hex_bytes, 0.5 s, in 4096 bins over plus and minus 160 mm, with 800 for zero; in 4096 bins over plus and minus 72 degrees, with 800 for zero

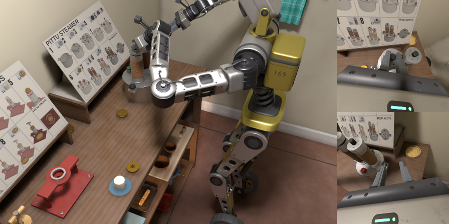R -4 802 1467, -80 59 -10, -12 0 99, 36. L -137 761 1256, -55 66 51, 68 -1 74, 16. Base. Camera 1051, 0 68 74, 100 -1 0

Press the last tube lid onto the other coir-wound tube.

800800800800800800AC17707FA87D800800800FFF800800800
